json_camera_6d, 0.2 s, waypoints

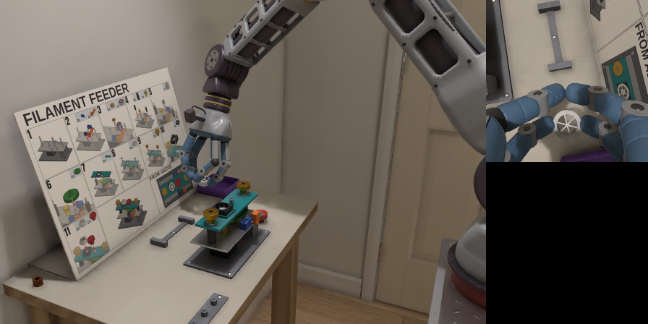R -96 33 1022, -24 97 2, -82 -21 53, 0, tips 18 -9 143, 18 7 142, -18 20 146, -18 -20 146. Base. Camera 495, -1 -93 -37
{"arm": {"position": [-0.096, 0.033, 1.022], "rotation": [-0.522, -0.114, -0.845, -0.818, -0.214, 0.534], "gripper": 0.000, "thumb": [0.018, -0.009, 0.143], "index": [0.018, 0.007, 0.142], "middle": [-0.018, 0.020, 0.146], "ring": [-0.018, -0.020, 0.146]}, "base": [0.000, 0.000, 0.000]}

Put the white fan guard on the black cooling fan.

{"arm": {"position": [-0.082, 0.031, 0.966], "rotation": [-0.495, -0.105, -0.863, -0.840, -0.197, 0.506], "gripper": 0.000, "thumb": [0.018, -0.009, 0.143], "index": [0.018, 0.006, 0.141], "middle": [-0.018, 0.006, 0.141], "ring": [-0.018, -0.005, 0.141]}, "base": [0.000, 0.000, 0.000]}
